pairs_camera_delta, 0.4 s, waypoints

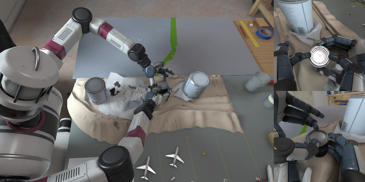R 142 -14 965, 48 -53 70, 86 45 -25, 52, tips 0 -38 145, 23 32 147, 0 31 147, -23 30 147. L 149 -38 948, 64 69 34, -52 71 -47, 44, tips 0 33 130, 23 -85 142, 0 -28 131, -23 -83 143. Camera 841, 4 -53 -85

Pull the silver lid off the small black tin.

R: position x=+0 y=+0 z=+0 rotation rx=+0.1 ry=+0.0 rz=+0.1 grip=-14 thumb thumb_x=+0 thumb_y=+26 thumb_z=-7 index index_x=+0 index_y=-15 index_z=-3 middle middle_x=+0 middle_y=-14 middle_z=-3 ring ring_x=+0 ring_y=-13 ring_z=-3 | L: position x=+0 y=-7 z=-10 rotation rx=+0.1 ry=-0.1 rz=+0.0 grip=-15 thumb thumb_x=+0 thumb_y=-16 thumb_z=-7 index index_x=+0 index_y=+7 index_z=+3 middle middle_x=+0 middle_y=+25 middle_z=-13 ring ring_x=+0 ring_y=+5 ring_z=+2
